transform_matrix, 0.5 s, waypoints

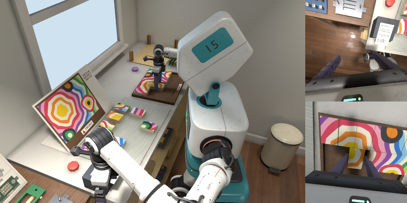R 302 -578 886, 0 0 -100, -25 -97 0, 61. L 419 340 1052, 0 0 -100, 0 -100 0, 128. Base. Camera 244 796 1805, 5 -79 -61, -100 -7 1
right matrix: 0.968 -0.250 -0.002 0.302 -0.250 -0.968 0.001 -0.578 -0.002 0.000 -1.000 0.886; gripper: 0.061
left matrix: 1.000 0.001 0.000 0.419 0.001 -1.000 0.000 0.340 0.000 0.000 -1.000 1.052; gripper: 0.128
base: 0.000 0.000 0.000

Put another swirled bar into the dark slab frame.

right matrix: 0.970 -0.245 -0.002 0.302 -0.245 -0.970 0.001 -0.577 -0.002 0.000 -1.000 0.911
left matrix: 1.000 0.001 0.001 0.419 0.001 -1.000 0.000 0.340 0.001 0.000 -1.000 1.052
